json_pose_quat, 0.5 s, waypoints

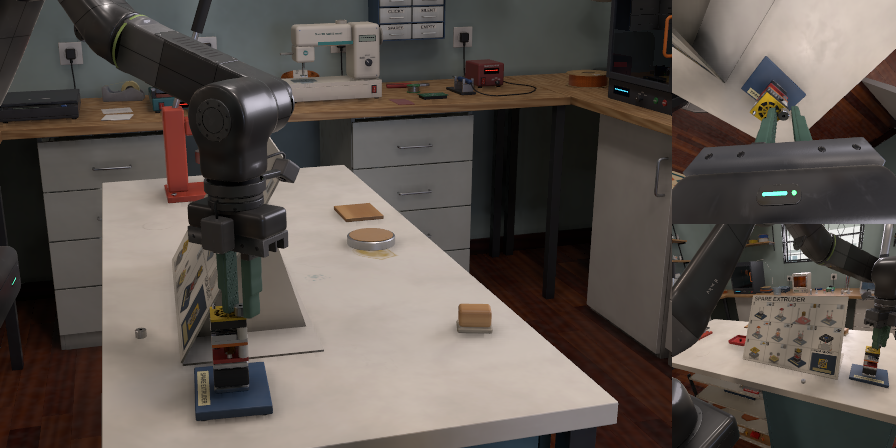R 535 -438 126, 0 0 -100, 75 -67 0, 21. Base. Camera 504 -1413 519, 14 95 -29, 99 -15 -2
{"arm": {"position": [0.535, -0.438, 0.126], "rotation": [0.001, 0.913, 0.408, -0.002], "gripper": 0.021}, "base": [0.000, 0.000, 0.000]}

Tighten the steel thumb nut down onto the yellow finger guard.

{"arm": {"rotation": [0.001, 0.531, 0.847, -0.001]}}
